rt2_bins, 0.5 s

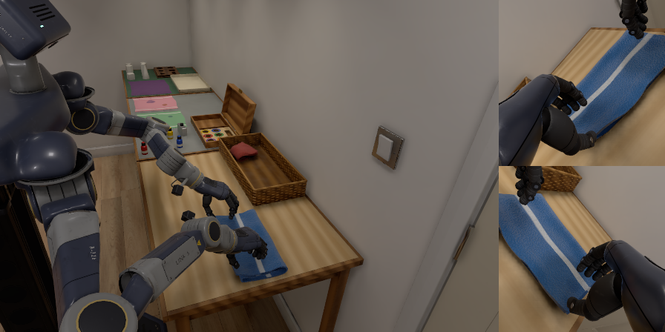R 459 -211 842, 16 6 -98, 91 39 17, 42, tips 15 18 124, 21 75 125, 4 75 125, -12 76 122, -27 78 110. L 455 -19 842, 16 -6 -98, -92 35 -17, 42, tips 15 -19 124, 21 -75 125, 4 -76 125, -12 -76 122, -27 -77 110. Base. Camera 212 -812 1507, 33 80 -50, 93 -36 4

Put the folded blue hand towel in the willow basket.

0 120 128 97 128 128 123 145 128 128 128 128 128 128 128 128 128 128 128 128 128 128 128 125 127 97 127 128 123 144 128 128 128 128 128 128 128 128 128 128 128 128 128 128 128 128 128 128
